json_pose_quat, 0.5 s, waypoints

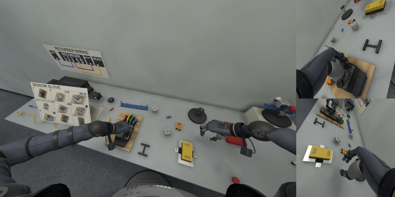R 340 -329 143, 0 0 -100, 64 77 -1, 30, tips 15 24 125, 24 70 125, 7 70 125, -10 40 66, -21 39 60. L 380 140 66, 0 0 -100, -60 80 0, 16, tips 18 -31 124, 24 -62 125, 6 -62 125, -10 -40 62, -21 -40 56. Base. Head 0 48. Camera 129 0 689, 67 0 -74, 0 -100 0
{"right": {"position": [0.340, -0.329, 0.143], "rotation": [0.001, -0.343, -0.939, 0.003], "gripper": 0.030, "thumb": [0.015, 0.024, 0.125], "index": [0.024, 0.070, 0.125], "middle": [0.007, 0.070, 0.125], "ring": [-0.010, 0.040, 0.066], "little": [-0.021, 0.039, 0.060]}, "left": {"position": [0.380, 0.140, 0.066], "rotation": [0.001, 0.314, -0.949, -0.001], "gripper": 0.016, "thumb": [0.018, -0.031, 0.124], "index": [0.024, -0.062, 0.125], "middle": [0.006, -0.062, 0.125], "ring": [-0.010, -0.040, 0.062], "little": [-0.021, -0.040, 0.056]}, "base": [0.000, 0.000, 0.000], "head": [0.000, 0.836]}

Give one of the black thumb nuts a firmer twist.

{"right": {"index": [0.024, 0.069, 0.125], "ring": [-0.010, 0.040, 0.065], "little": [-0.022, 0.040, 0.059]}, "left": {"position": [0.380, 0.140, 0.067], "rotation": [0.001, 0.221, -0.975, -0.002], "gripper": 0.000, "thumb": [0.015, -0.064, 0.109], "index": [0.021, -0.042, 0.118], "middle": [0.005, -0.048, 0.118], "ring": [-0.010, -0.041, 0.058], "little": [-0.022, -0.041, 0.052]}}
